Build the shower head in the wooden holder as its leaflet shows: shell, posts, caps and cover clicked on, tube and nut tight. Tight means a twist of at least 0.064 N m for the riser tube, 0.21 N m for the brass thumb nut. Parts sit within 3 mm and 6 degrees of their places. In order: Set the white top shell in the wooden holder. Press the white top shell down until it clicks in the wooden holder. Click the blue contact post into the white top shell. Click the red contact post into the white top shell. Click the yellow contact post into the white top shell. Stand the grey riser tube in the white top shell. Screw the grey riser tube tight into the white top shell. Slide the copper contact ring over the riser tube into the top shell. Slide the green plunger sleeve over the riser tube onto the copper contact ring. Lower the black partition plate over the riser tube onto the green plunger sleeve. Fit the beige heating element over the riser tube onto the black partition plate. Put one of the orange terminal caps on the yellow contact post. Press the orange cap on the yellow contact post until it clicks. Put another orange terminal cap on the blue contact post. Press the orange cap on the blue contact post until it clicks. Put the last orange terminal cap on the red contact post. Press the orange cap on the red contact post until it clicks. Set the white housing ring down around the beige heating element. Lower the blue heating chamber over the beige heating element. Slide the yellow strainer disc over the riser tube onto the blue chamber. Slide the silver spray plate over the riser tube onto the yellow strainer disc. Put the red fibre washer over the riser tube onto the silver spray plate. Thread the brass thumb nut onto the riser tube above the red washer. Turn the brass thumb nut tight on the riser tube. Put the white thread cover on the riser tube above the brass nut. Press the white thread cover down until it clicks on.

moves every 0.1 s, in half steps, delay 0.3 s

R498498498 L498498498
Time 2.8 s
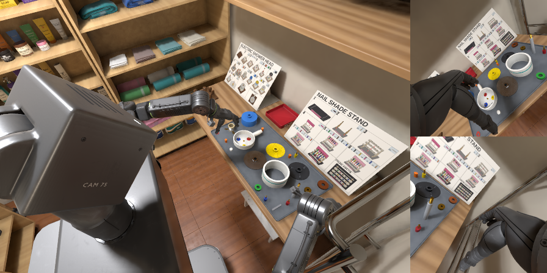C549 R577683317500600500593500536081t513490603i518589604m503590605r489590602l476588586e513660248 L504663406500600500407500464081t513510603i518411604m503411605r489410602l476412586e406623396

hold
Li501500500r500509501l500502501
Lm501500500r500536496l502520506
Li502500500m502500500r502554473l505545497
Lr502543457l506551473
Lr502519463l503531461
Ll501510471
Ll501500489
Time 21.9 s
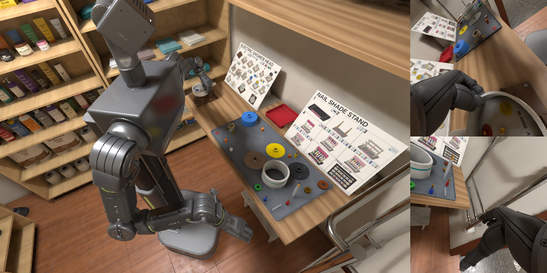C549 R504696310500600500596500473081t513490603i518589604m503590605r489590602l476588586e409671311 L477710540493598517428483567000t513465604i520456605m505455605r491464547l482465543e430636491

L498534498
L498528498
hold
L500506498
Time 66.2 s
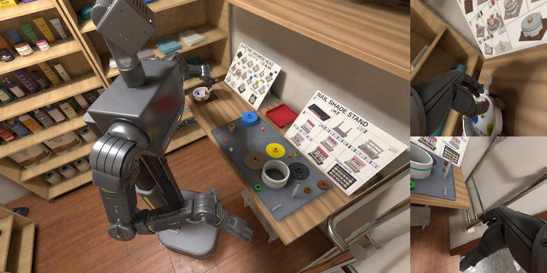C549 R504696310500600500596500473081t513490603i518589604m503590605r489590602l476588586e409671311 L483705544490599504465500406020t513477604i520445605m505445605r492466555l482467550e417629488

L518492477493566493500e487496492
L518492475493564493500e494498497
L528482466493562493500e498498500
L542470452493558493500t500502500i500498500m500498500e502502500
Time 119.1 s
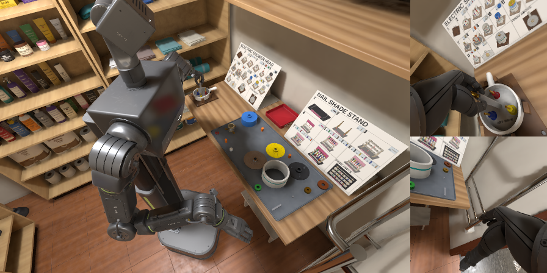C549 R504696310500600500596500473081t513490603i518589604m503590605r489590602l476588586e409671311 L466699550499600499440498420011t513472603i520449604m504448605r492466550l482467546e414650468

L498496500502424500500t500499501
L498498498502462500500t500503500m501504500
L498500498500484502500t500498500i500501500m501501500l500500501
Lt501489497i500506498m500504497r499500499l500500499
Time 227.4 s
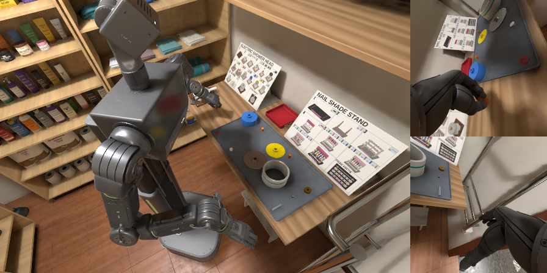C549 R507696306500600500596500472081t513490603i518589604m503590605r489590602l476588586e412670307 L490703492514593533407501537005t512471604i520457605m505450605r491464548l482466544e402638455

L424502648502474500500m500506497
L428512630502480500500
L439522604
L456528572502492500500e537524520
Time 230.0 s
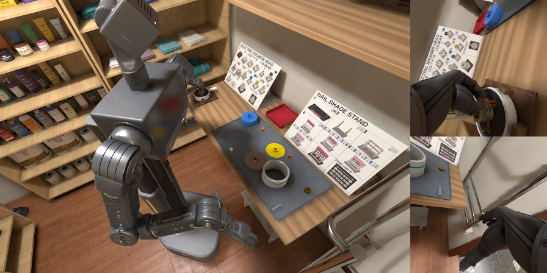C549 R507696306500600500596500472081t513490603i518589604m503590605r489590602l476588586e412671307 L467707540506593535400504506005t512472604i520457605m505451605r491464548l482466544e413645464

L502518498
L500518500
Lt500494498i499502499
L500506498
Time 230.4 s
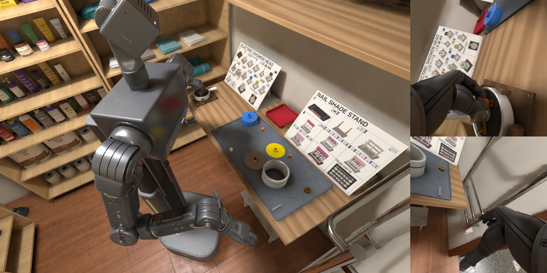C549 R507696306500600500596500472081t513490603i518589604m503590605r489590602l476588586e412671307 L466710540507594535400506506005t512472604i520457605m505451605r491464548l482466544e414647463

hold
hold
hold
hold
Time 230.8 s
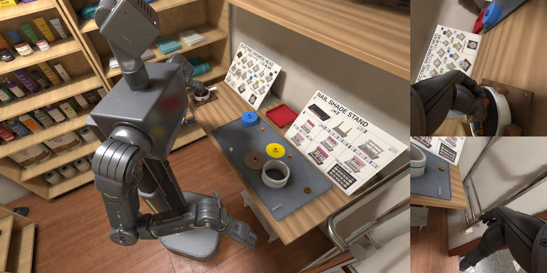C549 R507696306500600500596500472081t513490603i518589604m503590605r489590602l476588586e412671307 L466712540507594535400505506005t512472604i519458604m505451605r491464548l482466544e415648463

hold
Lt500496499i501500500m500503499
Lt500501500i500499500m500501500
Lm500499500
Lt500501500i500498500m500498500
Lt500502500i500497500m500497500
Lt500503500i500497500m500497500
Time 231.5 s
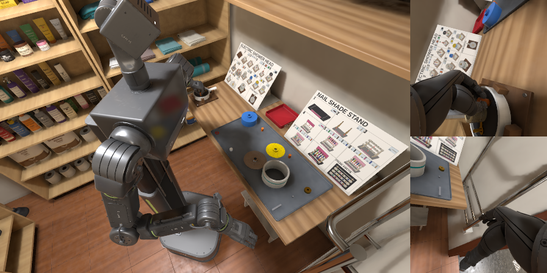C549 R507696306500600500596500472081t513490603i518589604m503590605r489590602l476588586e412671307 L466712540507594535400505506007t512474604i519457604m505450605r491464548l482466544e415648463

Li500494501r500500501l500500501
Lt501501500i500492501m500498500r500502503l500502502
Li501493501r500501502l500501504
Li501495500r500500502
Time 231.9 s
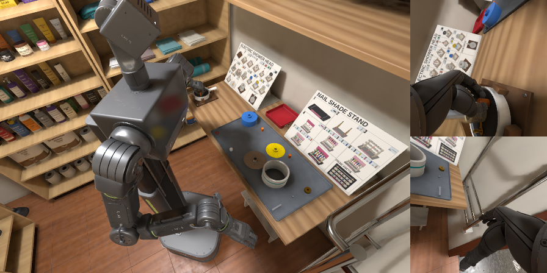C549 R507696306500600500596500472081t513490603i518589604m503590605r489590602l476588586e412671307 L466712540507594535400505506013t512476604i519454604m505447605r491464548l482466544e415648463

L500496500500500502500r500500502l501500503
L500488502501500504500
L499482504503500507500r500500502
L499478504503502509500l500500501
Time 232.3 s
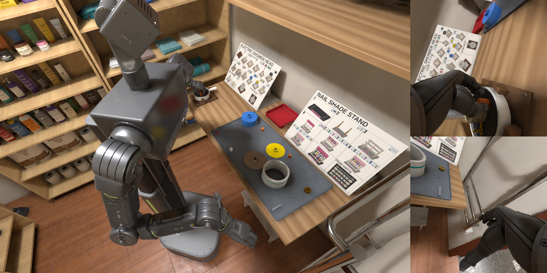C549 R507696306500600500596500472081t513490603i518589604m503590605r489590602l476588586e412671307 L466712540507594535400505506018t513476604i520446605m505446605r491465552l482467548e415648463

L500480502503504509500t500495500i500504500m500505500r500501503l500500501
L500488500501508504500
L500494500502512502500m500505500
L500498500500514500500t500496500i500504500m500505500
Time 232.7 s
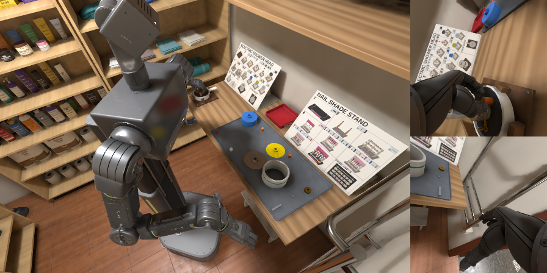C549 R507696306500600500596500472081t513490603i518589604m503590605r489590602l476588586e412671307 L466709541503593536400501507016t513475604i520446605m505447605r491466554l482467550e414645465

L500500500500516500500t500496500m500505500
L500502498500516500500t500496500i500504500m500505500
L498504498500514500500t500496500i500504500m500505500
L498510498t500496500i500504500
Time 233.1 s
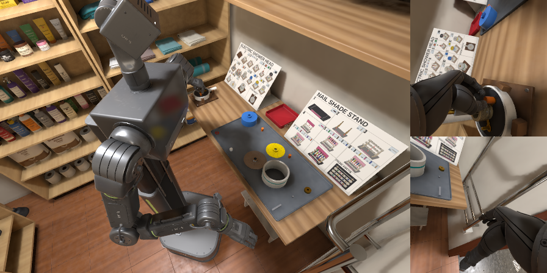C549 R507696306500600500596500472081t513490603i518589604m503590605r489590602l476588586e412671307 L466708541505593536401500514005t513470604i520451605m505454605r491467556l482467550e414645466

L500516498t500496500i500504500
L500520498t500497499i499501500m500502499
L500522498t501490497i498504499m500504498r500500498l500500499
L500522500t502484494i498506497m499506497l501500498
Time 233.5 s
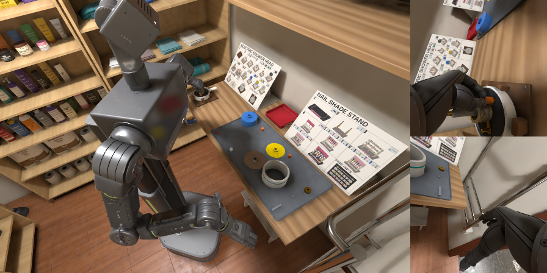C549 R507696306500600500596500472081t513490603i518589604m503590605r489590602l476588586e412671307 L466709541508593535402500520000t512467605i520455605m505458605r491467556l482467550e416645467

Lt503484494i499507497m499507497r500500497
Ll501500498
L501510504i499504498r500500498l501500498
L501496504r500500498l500500498
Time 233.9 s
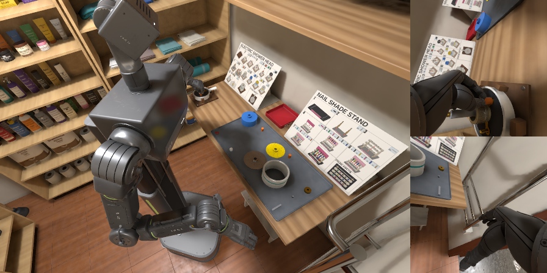C549 R507696305500600500596500472081t513490603i518589604m503590605r489590602l476588586e412671307 L466710540508593536402500520000t510466604i519459604m504460604r491467554l482467548e416646467

L501490504498498502500t504487495i499502499m500505498
L504488503500492500500t503497498i500496500m501497500r500500501l500500501
L504490501500488500500t501508500i501491501m500489501
L502492500500484500500t500512501i500489501m501486501r500500502
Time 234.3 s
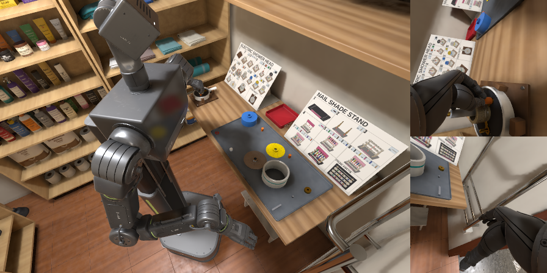C549 R507696306500600500596500472081t513490603i518589604m503590605r489590602l476588586e412671307 L466710540507593535402500520000t511464604i520458604m504460605r492467551l482467546e416645467

L500494498500484500500r500500502l500500501
L500494498500484500500l500500501
L502500498500486498500l500500501
L502510498500492500500r500500501l500500501
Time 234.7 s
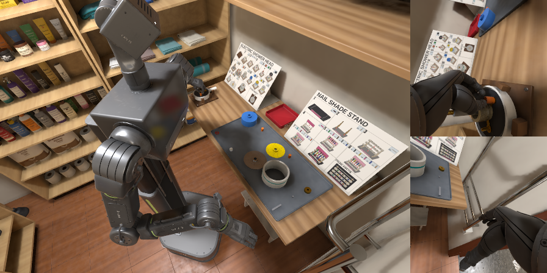C549 R507696306500600500596500472081t513490603i518589604m503590605r489590602l476588586e412671307 L466709541505593536401500514011t513472604i520448605m505448605r492467553l482467547e415645466

L502518498t500501500l500500502
L500522498r500499501
L500520498
hold
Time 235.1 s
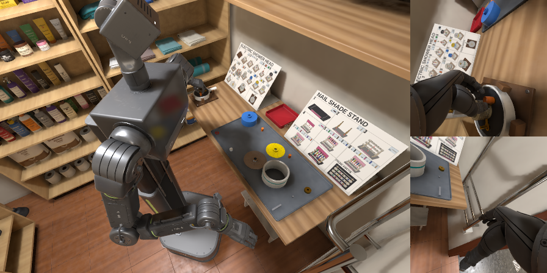C549 R507696306500600500596500472081t513490603i518589604m503590605r489590602l476588586e412671307 L466710541502593536400500507018t513476605i520446606m505445606r492467555l482467549e414646465

hold
hold
Lt500494500i500506500m500506500
hold
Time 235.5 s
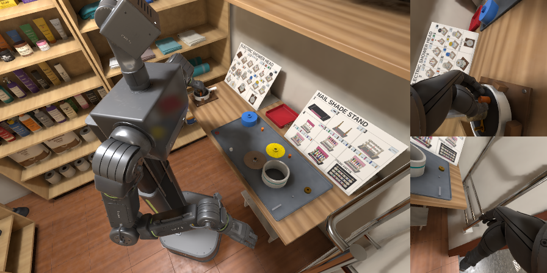C549 R507696306500600500596500472081t513490603i518589604m503590605r489590602l476588586e412671307 L466712541502593536400500507018t513476605i520446606m505445606r492466555l482467550e415647465

L500500498i500506500m500506500
Lt500499500i500506500m500506500
Li500506499m500501499
Lt500495499i499503499m500503498
Lt501488496i499502498m500505497r500500499l501500499
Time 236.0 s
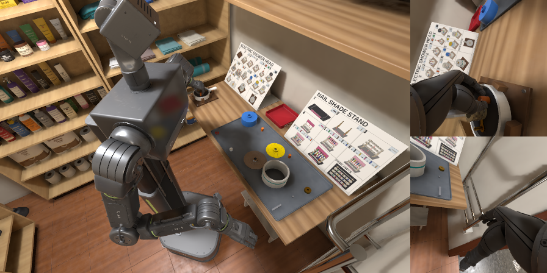C549 R507696306500600500596500472081t513490603i518589604m503590605r489590602l476588586e412671307 L466712541502593536400500507009t513473605i520451606m505450606r492466555l482467550e415647465

Lt502483495i498504498m500508497r500500497l501500498
L500496498t501487496i499504498m500507497
L500492498l501500498
L500490498r500500498l501500498
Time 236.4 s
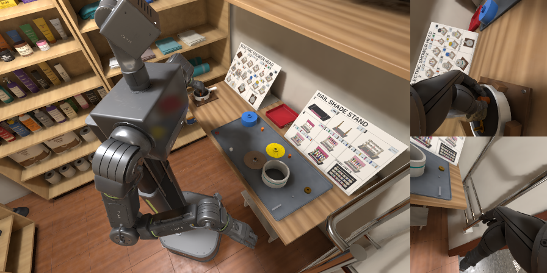C549 R507696306500600500596500472081t513490603i518589604m503590605r489590602l476588586e412671307 L466712541502593536400500507006t513471605i520454605m505451606r492466554l482467549e415647465

Lt501488496m499508496r500500498
Lt501486495i498505498m499509496r500500498l500500498
Lt501485495i498506498r500500498l500500498
Lt501484494m499510495r500500498
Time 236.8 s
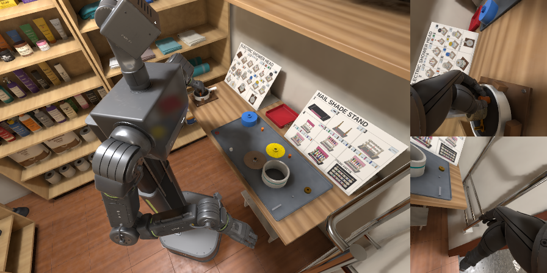C549 R507696306500600500596500472081t513490603i518589604m503590605r489590602l476588586e412671307 L466712541502593535400500507006t513471605i521454605m505451606r492466551l483467547e415647465

Lr500500498l500500498
Lt500488496i499505498m500508496
Lt500496499i500502499m500502499r500500501l500500501
Lt500501500i500499500m500499500l500500501
Lt500501500i500498500m500499500
Lt500502500i499498500m500498500
Lt500502500i500498500m500497500
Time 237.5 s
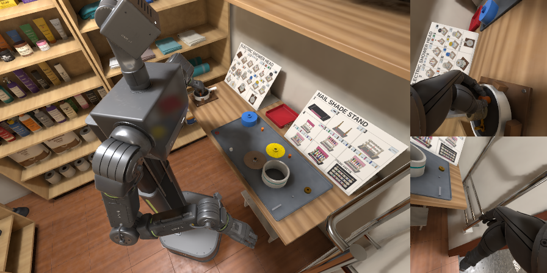C549 R507696306500600500596500472081t513490603i518589604m503590605r489590602l476588586e412671307 L466712541502593536400500507007t514471605i520453605m505450606r492466549l482467544e415647465

Lt499505500i500494500m500494500r500500501l500500501
Li500494500m500495499r500500503l500500502
Lt499502500m500498499l500500503
L500498498r500499503l500500503
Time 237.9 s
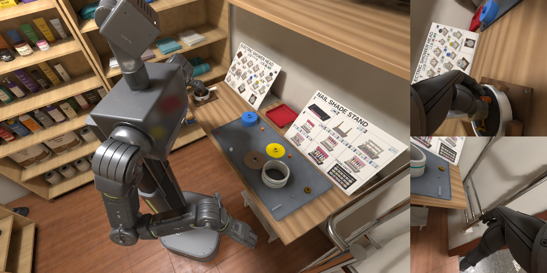C549 R507696306500600500596500472081t513490603i518589604m503590605r489590602l476588586e412671307 L466711541502593536400500507013t514474605i520450605m505447606r492466550l482467545e415646465

L500494498i500499500r500500502
L500478498
L500458498r500500501l500500501
L500426498
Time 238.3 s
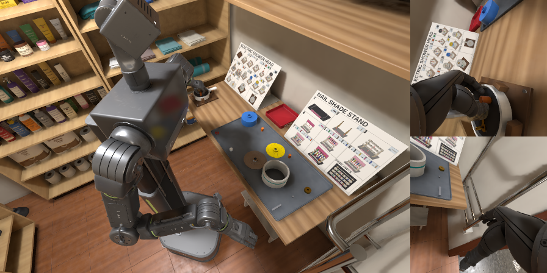C549 R507696306500600500596500472081t513490603i518589604m503590605r489590602l476588586e412671307 L466711541502593536400500507020t513477605i520445605m505444605r492466553l482467548e415646465

L500400498e466462499
L500380498e473476494
L500370498e487494490
L500364498e501510492
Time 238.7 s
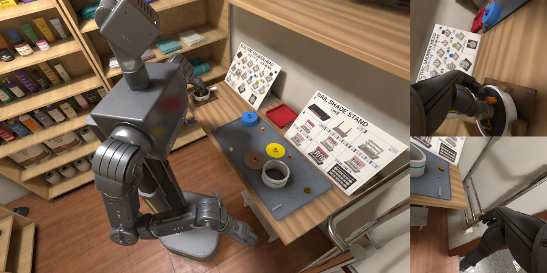C549 R507696306500600500596500472081t513490603i518589604m503590605r489590602l476588586e412671307 L466705541502593536400500507020t513477605i520445605m505444605r492466555l482467549e412644465

L500364500e504504501
L498368500e496486512
L498378500
L500400498
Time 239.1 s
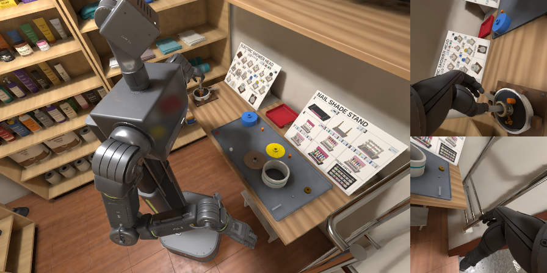C549 R507696306500600500596500472081t513490603i518589604m503590605r489590602l476588586e412671307 L466684541502593536400500507020t513477605i520445605m505444605r492466555l482467550e409641464

L500426498
L500456498
hold
hold
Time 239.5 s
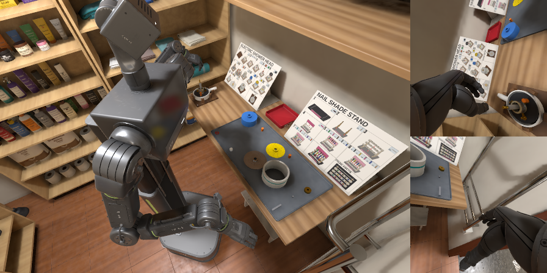C549 R507696306500600500596500472081t513490603i518589604m503590605r489590602l476588586e412671307 L466664541502593536400500507020t513477605i520445605m505444605r492466555l482467550e408638466

L502498498
hold
hold
L505502497
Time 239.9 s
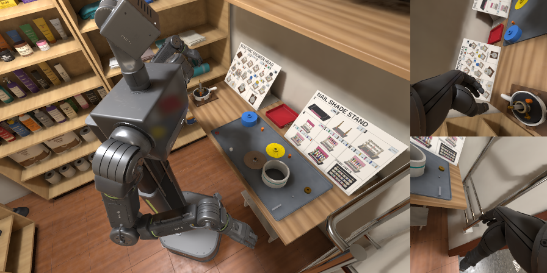C549 R507696306500600500596500472081t513490603i518589604m503590605r489590602l476588586e412671307 L466659541502593536400500507020t513477605i520445605m505444605r492466555l482467550e407635467

L522516489496502499500
L556540477488504498500
L600568457480506499500
L647592432472508500500
L686604402467512501500
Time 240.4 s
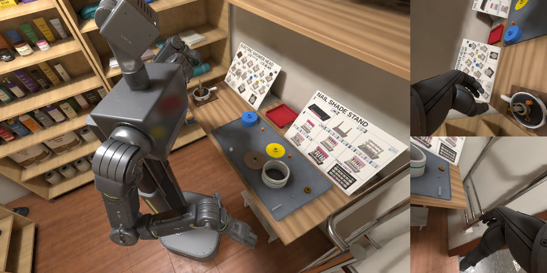C549 R507696306500600500596500472081t513490603i518589604m503590605r489590602l476588586e412671307 L468660540503594534400500507020t513477605i520445605m505444605r492466555l482467550e408636467

L716606369465516503500
L733596337467520505500
L733580311471524505500e626548532
L720556292477526504500e631538529
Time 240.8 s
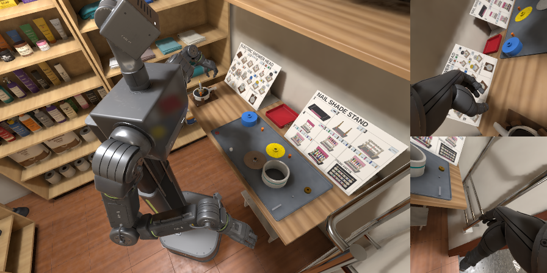C549 R507696306500600500596500472081t513490603i518589604m503590605r489590602l476588586e412671307 L497678525504599516401501513020t513477605i520445605m505444605r492466555l482467550e421645473

L694536288483526503500e630526525
L663520295489524502500e624516522
L629508314494520501500e613506518
L599500340498518500500e595500513
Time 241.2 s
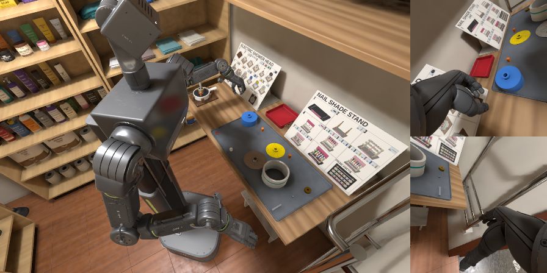C549 R507696306500600500596500472081t513490603i518589604m503590605r489590602l476588586e412671307 L535690492501600501404500527020t513477605i520445605m505444605r492466555l482467550e442652478

L569496371500514498500e577496510
L546496404500512498500e556494507
L524496437e536494506
hold
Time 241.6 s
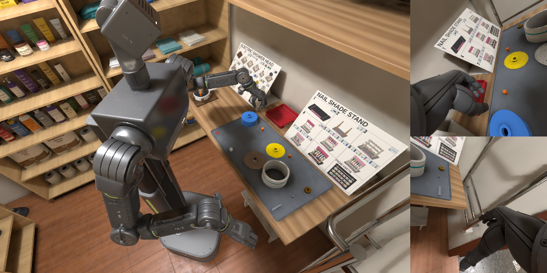C549 R507696306500600500596500472081t513490603i518589604m503590605r489590602l476588586e412671307 L554692464499600500407499537020t513477605i520445605m505444605r492466555l482467550e460652481

L502498486
hold
L498498498500500498500
hold
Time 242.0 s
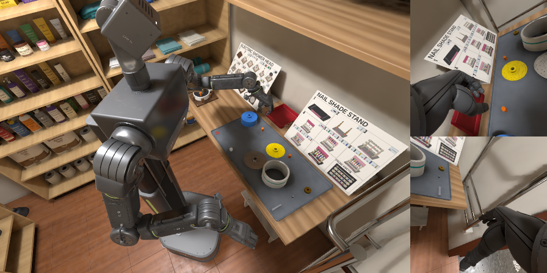C549 R507696306500600500596500472081t513490603i518589604m503590605r489590602l476588586e412671307 L557692457499600500408499540020t513477605i520445605m505444605r492466555l482467550e464651482

hold
L498502500500498500500t500502500i500498500m500499500
L498510500500494500500
L496540499500492500500i500499500
L496570499500490500500
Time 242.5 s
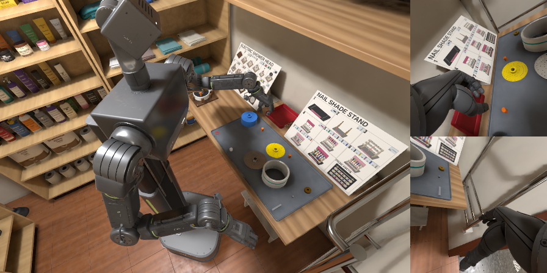C549 R507696306500600500596500472081t513490603i518589604m503590605r489590602l476588586e412671307 L558692457500600500408500539021t513477605i520444605m505444605r492466555l482467550e464652482

L496590499500490498500
L496592499500490498500
L496576497
L496556499
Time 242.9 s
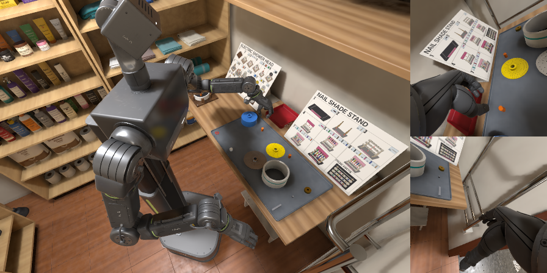C549 R507696306500600500596500472081t513490603i518589604m503590605r489590602l476588586e412671307 L557701457500600500406500535023t513479605i520443605m505443605r492466555l482467550e463655478

L496532497
hold
hold
L498500500
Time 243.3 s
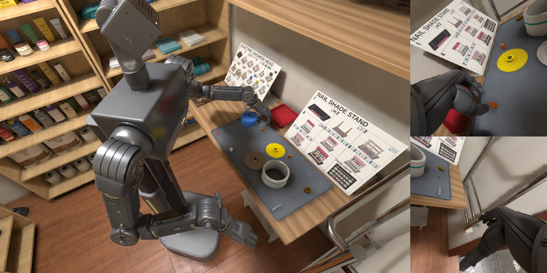C549 R507696306500600500596500472081t513490603i518589604m503590605r489590602l476588586e412671307 L557712457500600500405500532023t513479605i520443605m505443605r492466555l482467550e463658475

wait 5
L496498499
hold
hold
L496498499
hold
hold
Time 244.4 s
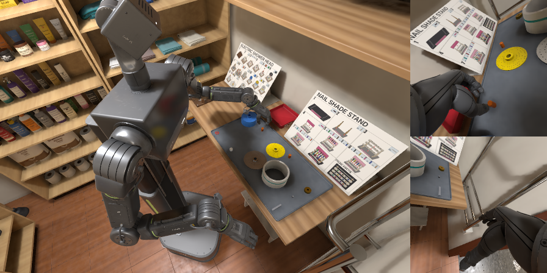C549 R507696306500600500596500472081t513490603i518589604m503590605r489590602l476588586e412671307 L557713457501600500405501532023t513479605i520443605m505443605r492466555l482467550e463658474

L498498500
L500508500
L502524500
L504540501
L504548501
L502546500
L500538500
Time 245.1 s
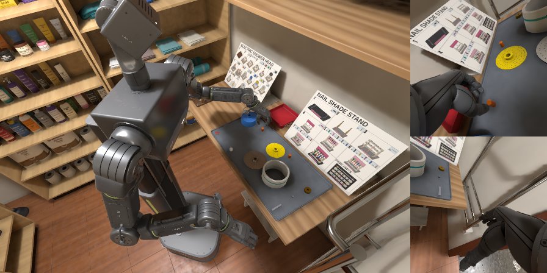C549 R507696306500600500596500472081t513490603i518589604m503590605r489590602l476588586e412671307 L557715457500600500405500532023t513479605i520443605m505443605r492466555l482467550e463659473

L498526500
hold
hold
hold
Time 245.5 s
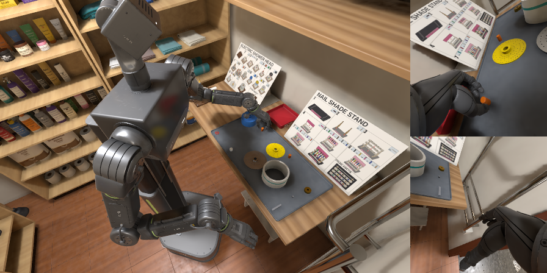C549 R507696306500600500596500472081t513490603i518589604m503590605r489590602l476588586e412671307 L558722457500600500405500532023t513479605i520443605m505443605r492466555l482467550e465660472

Lt500493500i500505500m500505500
hold
Lt500493500i500506500m500506500
Lt500493500i500506500m500506500
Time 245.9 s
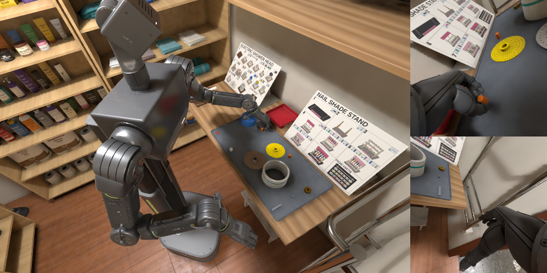C549 R507696306500600500596500472081t513490603i518589604m503590605r489590602l476588586e412671307 L558724457501600500405500532023t513479605i520443605m505443605r492466555l482467550e465661471

Lt500494500i500506500m500506500
Lt500498499i500506500m500501499
Lt500495498i499502499m500503498
Lt500489497i499503499m500505498r500500499l501500499
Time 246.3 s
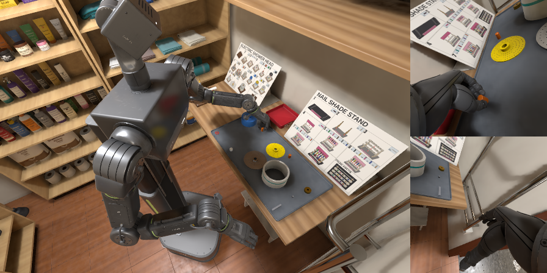C549 R507696306500600500596500472081t513490603i518589604m503590605r489590602l476588586e412671307 L558724457501600500405501532008t513471606i520451606m505450606r492466555l482467550e465661471

Lr500500497l501500498
Lt500491498m500504499
Lt500493498l500500498
Li499504498r499499498
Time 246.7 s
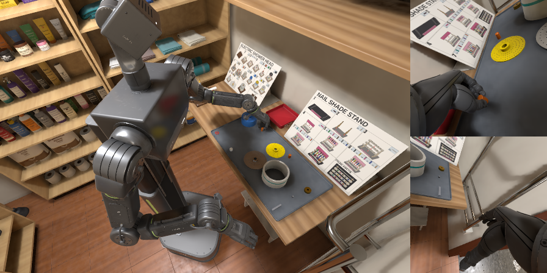C549 R507696306500600500596500472081t513490603i518589604m503590605r489590602l476588586e412671307 L558724457501600500405500532006t513470605i520452606m505450606r492466554l482467549e465661471

Ll500499499
hold
hold
L498482502500498500500
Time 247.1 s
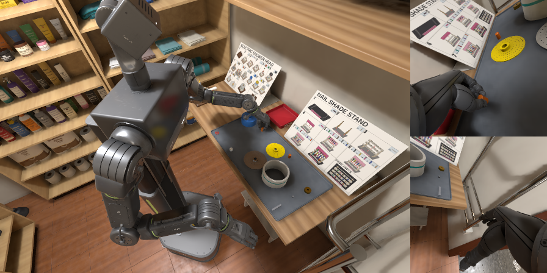C549 R507696306500600500596500472081t513490603i518589604m503590605r489590602l476588586e412671307 L558724457501600500405501532006t513470605i520452606m505450606r492466551l482467547e465661471

L493464505
L483440518500492500500
L468422535500484500500
L448408560500472500500t501491497i499503499m500505497r500500499l500500499e431476525
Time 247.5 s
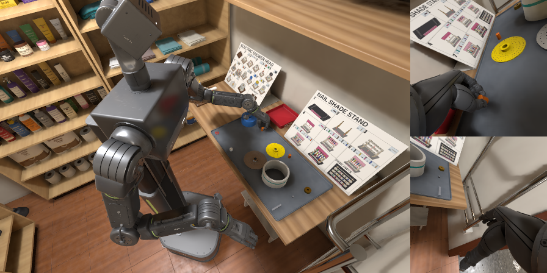C549 R507696306500600500596500472081t513490603i518589604m503590605r489590602l476588586e412671307 L558722458501600500405501531006t513470605i520452605m505450606r491465551l482466546e464660472

L430402580500464500500t501490497e413474523
L415404598500456500500i499504499m500506498r500499498l500499498e402472515
L406408606502452500500e399470508
L399416611502450502500e401470498
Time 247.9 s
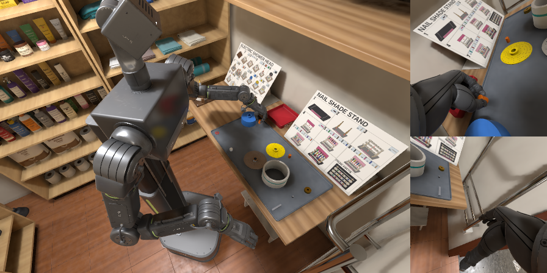C549 R507696306500600500596500472081t513490603i518589604m503590605r489590602l476588586e412671307 L552710464501600500402501521006t513470605i520452605m505450606r491465550l482466546e458658475

L397422613502448502500m499506497r500500499
L392430614500446502500
L391434614500444500500
L386440615502444500500
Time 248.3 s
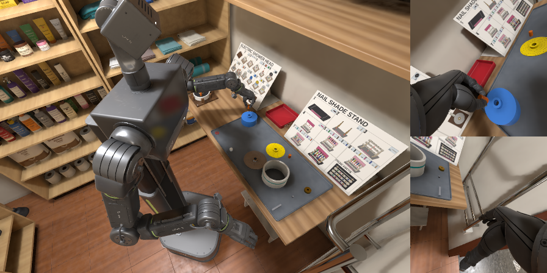C549 R507696306500600500596500472081t513490603i518589604m503590605r489590602l476588586e412671307 L537695482501600500400501494006t513469605i520452606m506450606r491464549l482465544e441653477

L384444615502444500500
L382450615502444502500
L380456614502442502500
L378462614502442502500
